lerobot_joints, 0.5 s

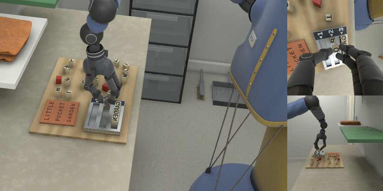R joints 115 17 -114 98 -69 32 21, 717 24 93, -19 5 -98, -84 50 19, 11, tips 0 -17 176, 15 20 178, -15 13 176. Torso joints 543. Base. Camera 955 1357 1148, -22 -76 -61, -97 21 9
{"j1.pos": 114.6, "j2.pos": 16.8, "j3.pos": -113.9, "j4.pos": 98.1, "j5.pos": -69.3, "j6.pos": 32.2, "j7.pos": 21.0, "grip.pos": 7, "thumb_x.pos": 0.0, "thumb_y.pos": -17.4, "thumb_z.pos": 175.9, "index_x.pos": 15.2, "index_y.pos": 19.7, "index_z.pos": 178.3, "middle_x.pos": -15.2, "middle_y.pos": 12.5, "middle_z.pos": 176.0, "t1.pos": 543.2, "forward.pos": 0.0, "left.pos": 0.0, "turn_left.pos": 0.0}

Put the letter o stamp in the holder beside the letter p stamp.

{"j1.pos": 112.7, "j2.pos": 17.0, "j3.pos": -113.9, "j4.pos": 97.7, "j5.pos": -69.3, "j6.pos": 31.2, "j7.pos": 24.1, "grip.pos": 0, "thumb_x.pos": 0.0, "thumb_y.pos": -12.1, "thumb_z.pos": 174.2, "index_x.pos": 15.2, "index_y.pos": 9.7, "index_z.pos": 174.3, "middle_x.pos": -15.2, "middle_y.pos": 12.4, "middle_z.pos": 176.0, "t1.pos": 543.2, "forward.pos": 0.0, "left.pos": -0.1, "turn_left.pos": 0.0}
